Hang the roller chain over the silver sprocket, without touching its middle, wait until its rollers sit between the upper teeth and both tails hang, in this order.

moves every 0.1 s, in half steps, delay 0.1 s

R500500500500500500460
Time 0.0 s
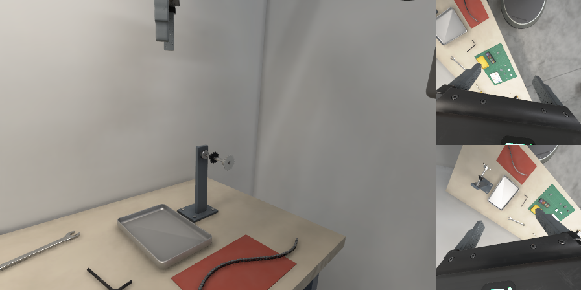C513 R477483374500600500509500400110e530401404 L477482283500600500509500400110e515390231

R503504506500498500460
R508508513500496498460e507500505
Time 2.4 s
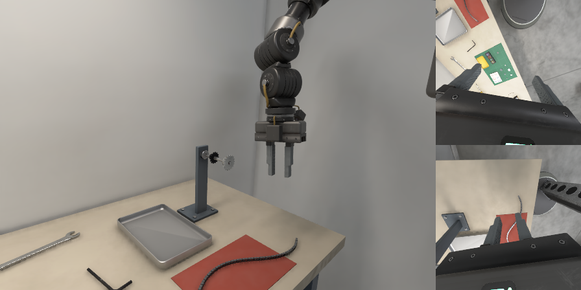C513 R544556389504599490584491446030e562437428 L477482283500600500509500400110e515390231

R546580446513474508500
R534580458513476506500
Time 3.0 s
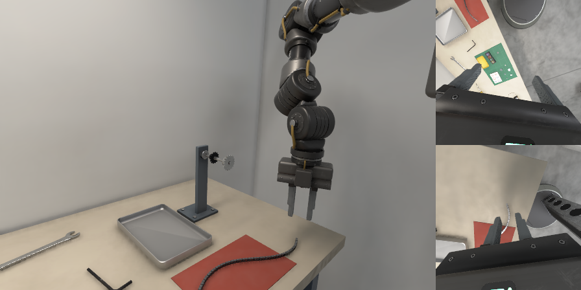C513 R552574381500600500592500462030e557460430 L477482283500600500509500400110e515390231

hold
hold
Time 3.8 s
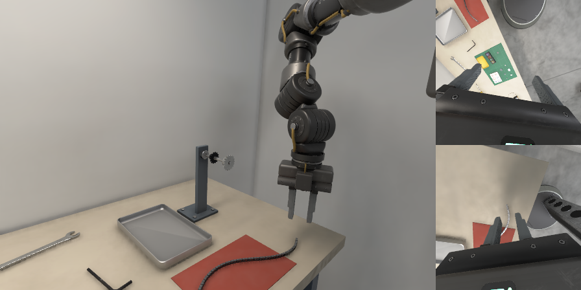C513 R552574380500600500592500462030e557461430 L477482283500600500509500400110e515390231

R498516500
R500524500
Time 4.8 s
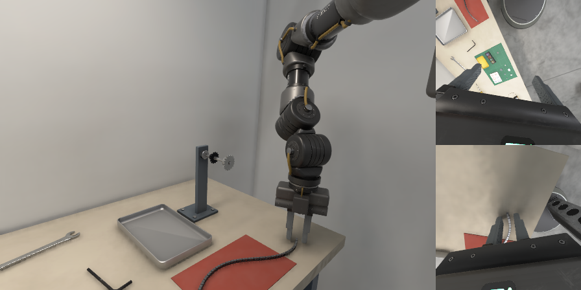C513 R552589381500600500593500464024e556474428 L477482283500600500509500400110e515390231

hold
hold
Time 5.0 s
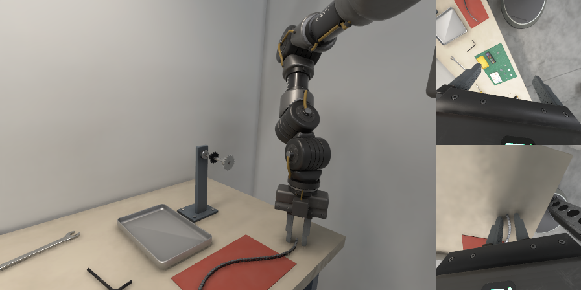C513 R552590381500600500593500464024e556474428 L477482283500600500509500400110e515390231

hold
R500500498500500500476
hold
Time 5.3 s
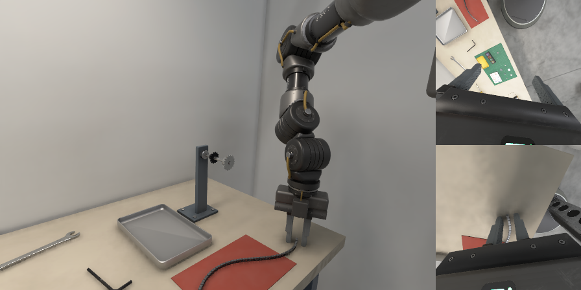C513 R552590381500600500593500464024e556474428 L477482283500600500509500400110e515390231

hold
hold
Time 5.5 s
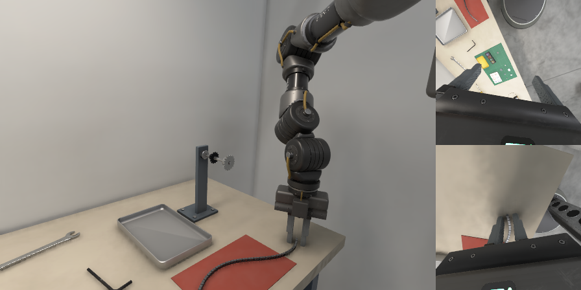C513 R552590381500600500593500464006e556474428 L477482283500600500509500400110e515390231

R500500500
hold
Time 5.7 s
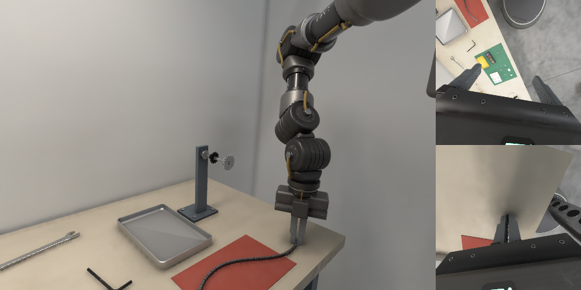C513 R552590381500600500593500464005e556474428 L477482283500600500509500400110e515390231

hold
R500492502500502500500
R500480502500504500500
R497458507500512500500
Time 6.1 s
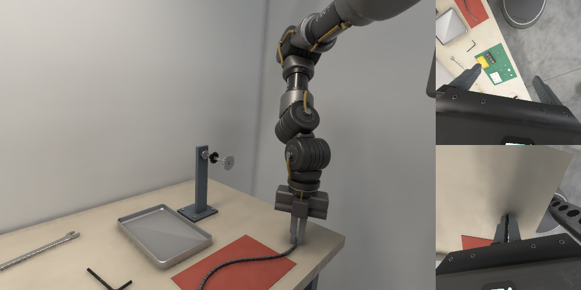C513 R552589381500600500593500463005e556473428 L477482283500600500509500400110e515390231

R494438513500520500500
R489416522498528498500
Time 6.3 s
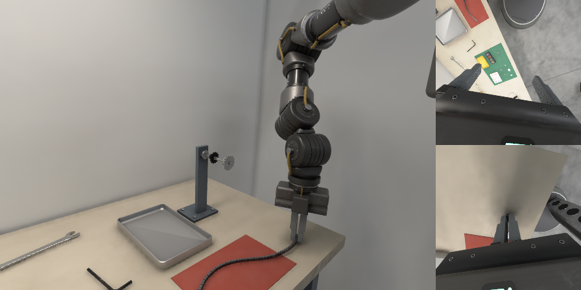C513 R551585382500600500591500459005e556468429 L477482283500600500509500400110e515390231

R486404529495534495500
R485396535494536491500
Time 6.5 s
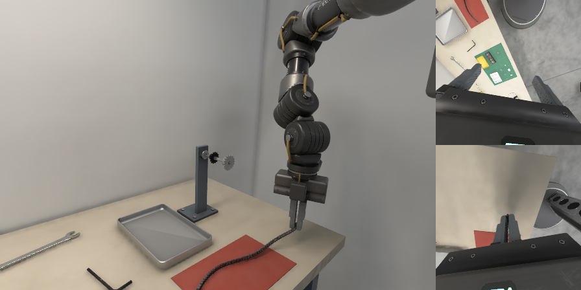C513 R550577384500600499587500450005e557458430 L477482283500600500509500400110e515390231

R482392539492536489500
R480392542492532489500
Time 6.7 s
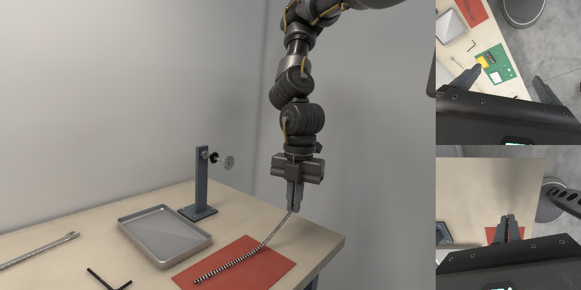C513 R549566387503600497580496440005e559446430 L477482283500600500509500400110e515390231

R478394542490528489500
R480396540490518489500
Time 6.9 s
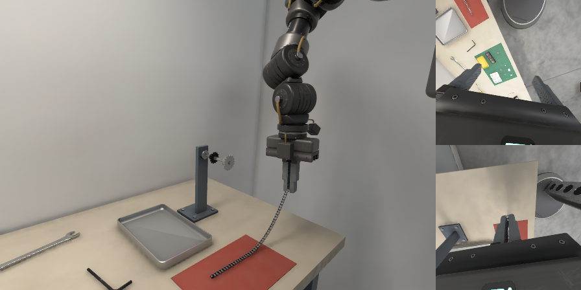C513 R547556392506600494573491432005e562433428 L477482283500600500509500400110e515390231

R478400540490508489500
R481408535491502491500
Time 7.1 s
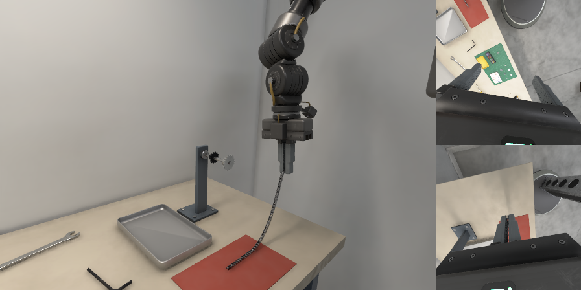C513 R545546395509599490568487428005e565423425 L477482283500600500509500400110e515390231

R482424529491500493500e528438475
R489442520491500497500
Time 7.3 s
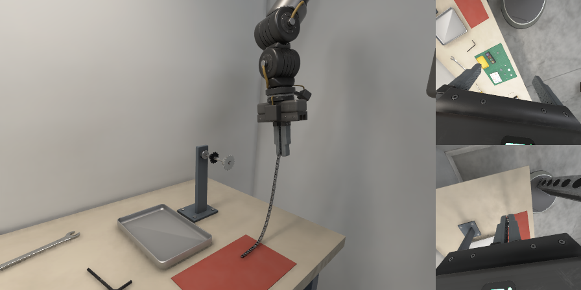C513 R543537399512598487568483428005e568416422 L477482283500600500509500400110e515390231

R492456511492500501500
R497466505492502503500
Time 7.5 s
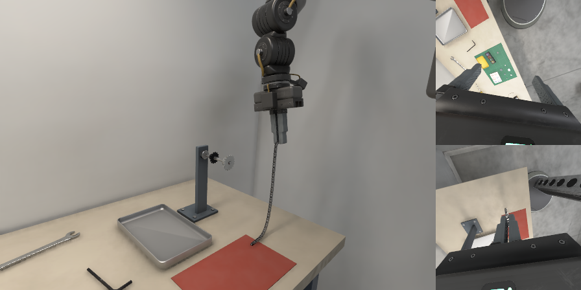C513 R542532401512598484568480429005e570413420 L477482283500600500509500400110e515390231

R500472500493502505500
R502474500493502507500
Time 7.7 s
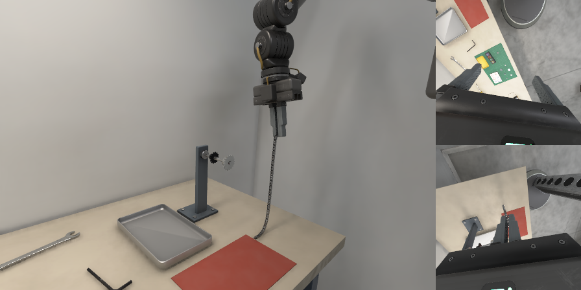C513 R541529401511598482567479429005e572410419 L477482283500600500509500400110e515390231

R500472500493502507500
R500472500495502507500
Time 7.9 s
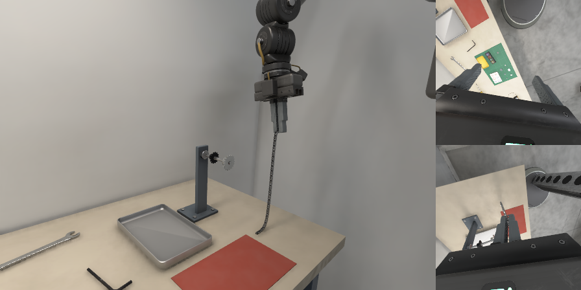C513 R541526401508598480567479429005e575408417 L477482283500600500509500400110e515390231

R500472498493502507500
R499472496493502507500
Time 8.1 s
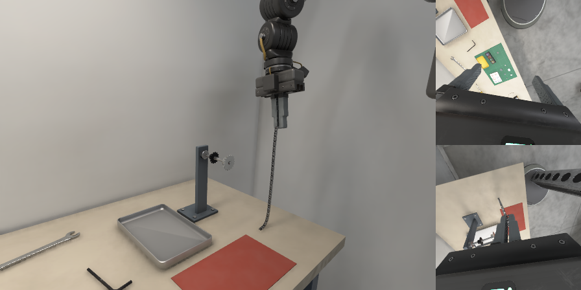C513 R541523401506597478567480429005e578406416 L477482283500600500509500400110e515390231

R495472493493502505500
R488468490495502505500
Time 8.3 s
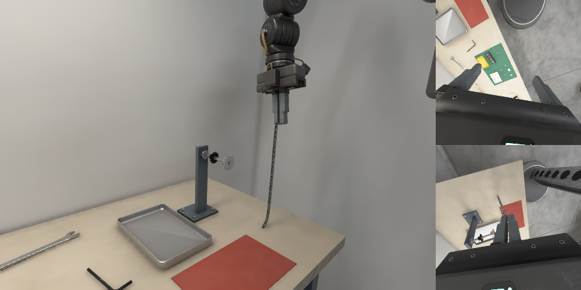C513 R541521401504597475567479429005e580404414 L477482283500600500509500400110e515390231

R483464482495502507500
R476460478495502507500
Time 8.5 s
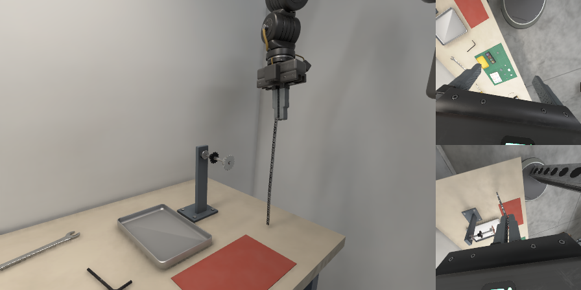C513 R540518400502596474567479429005e582403413 L477482283500600500509500400110e515390231

R469460473495502507500
R459460470495502507500
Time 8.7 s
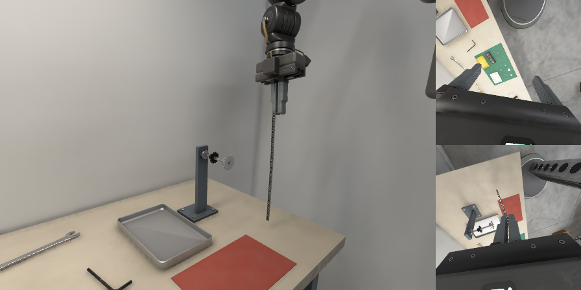C513 R537514397499596472567480429005e583401411 L477482283500600500509500400110e515390231

R448460468497500509500
R440466465499500508500
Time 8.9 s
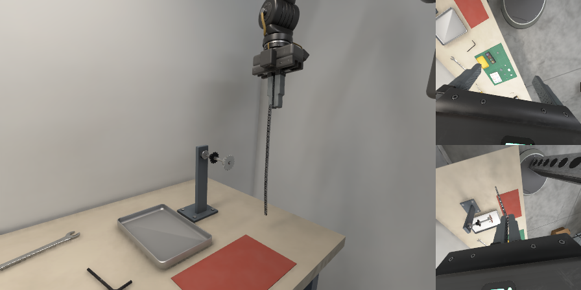C513 R533510394497596471567480429005e583400411 L477482283500600500509500400110e515390231

R435472464503500508500
R434484470505502507500
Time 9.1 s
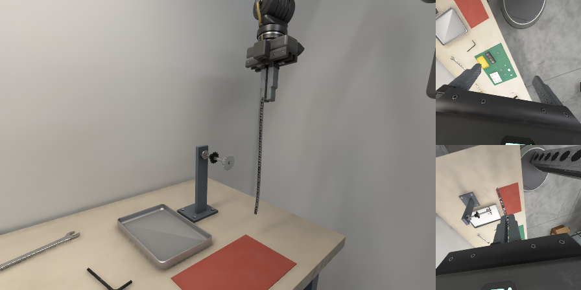C513 R528507391495596471568482429005e581399411 L477482283500600500509500400110e515390231

R438490478508500509500
R441496485508500509500
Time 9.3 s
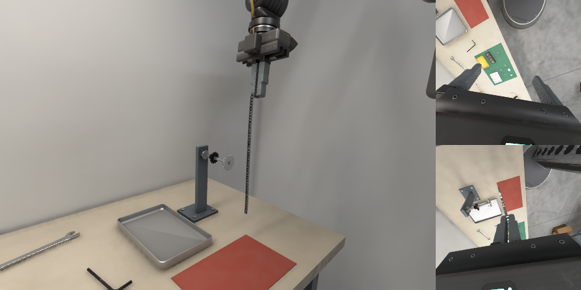C513 R521505388492596473568485428005e577400412 L477482283500600500509500400110e515390231

R446498492508500511500
R453498499508500511500
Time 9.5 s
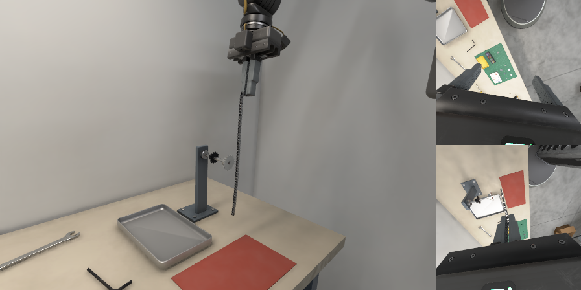C513 R515505387490596476569489428005e573401413 L477482283500600500509500400110e515390231

R462498504508500509500
R473500506507500507500
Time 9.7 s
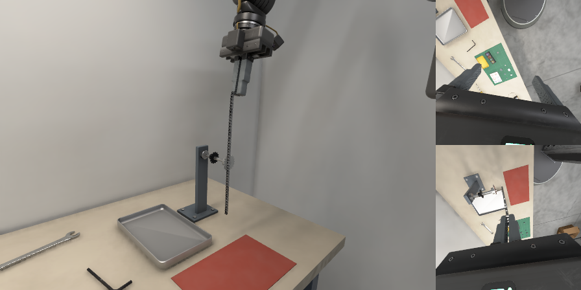C513 R511505387486597478569494428005e571401413 L477482283500600500509500400110e515390231

R479500507507500505500
R487500508505500505500
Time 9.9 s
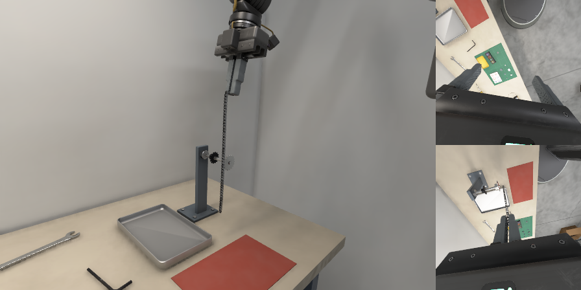C513 R509505388484597481569497428005e570401413 L477482283500600500509500400110e515390231

R491498508505500503500
R495498505
